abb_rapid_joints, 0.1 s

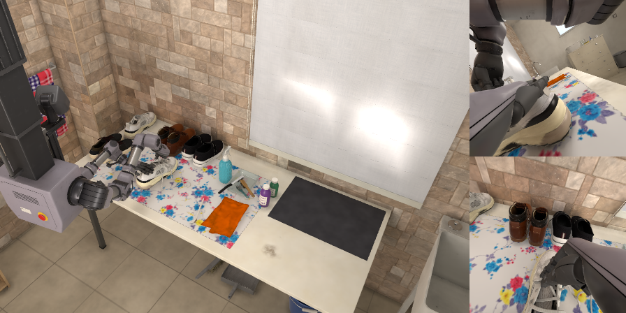R joints 42 -15 74 -11 -85 37, 675 -126 878, -4 38 -92, 89 -40 -20, 0, tips 13 43 125, 21 52 126, 5 45 63, -12 43 56, -28 40 51. L joints 38 -14 59 55 -92 -74, 551 -63 789, -14 -48 -87, -3 88 -48, 31, tips 56 -104 74, 31 -145 95, 5 -153 102, -20 -144 98, -44 -121 86. Torso joints 370. Base. Camera -801 -1125 2333, 73 25 -64, 35 -94 2
T_ROB_R: MoveAbsJ [42.1,-14.6,73.6,-10.7,-85.4,37.3], vmax, fine, tool0;
T_ROB_R: g_MoveTo 0.0;
T_ROB_R: Set_thumb [13.4,42.7,125.4];
T_ROB_R: Set_index [20.8,51.6,126.0];
T_ROB_R: Set_middle [5.0,45.1,63.2];
T_ROB_R: Set_ring [-11.8,42.6,55.7];
T_ROB_R: Set_little [-27.8,40.2,50.6];
T_ROB_L: MoveAbsJ [38.1,-13.6,59.4,55.4,-92.5,-73.5], vmax, fine, tool0;
T_ROB_L: g_MoveTo 30.8;
T_ROB_L: Set_thumb [56.2,-103.6,74.2];
T_ROB_L: Set_index [30.6,-145.3,94.8];
T_ROB_L: Set_middle [5.0,-153.4,102.2];
T_ROB_L: Set_ring [-20.0,-144.1,97.8];
T_ROB_L: Set_little [-44.0,-120.8,86.4];
Set_torso [370.0];
Set_base [0.0,0.0,0.0];

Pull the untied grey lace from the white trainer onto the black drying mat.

T_ROB_R: MoveAbsJ [42.9,-16.0,72.1,-10.2,-82.6,36.5], vmax, fine, tool0;
T_ROB_R: Set_thumb [17.0,65.8,117.6];
T_ROB_R: Set_index [18.9,31.6,117.3];
T_ROB_R: Set_middle [5.0,44.7,62.6];
T_ROB_R: Set_ring [-11.6,42.0,56.2];
T_ROB_R: Set_little [-27.4,39.6,51.0];
T_ROB_L: MoveAbsJ [37.1,-13.8,59.4,52.5,-92.5,-72.1], vmax, fine, tool0;
T_ROB_L: g_MoveTo 15.1;
T_ROB_L: Set_thumb [50.9,-105.4,74.2];
T_ROB_L: Set_index [27.2,-138.1,103.6];
T_ROB_L: Set_middle [5.0,-153.2,102.6];
T_ROB_L: Set_ring [-17.0,-131.2,109.7];
T_ROB_L: Set_little [-43.1,-119.1,88.8];
Set_torso [369.0];
Set_base [0.0,-0.2,0.0];
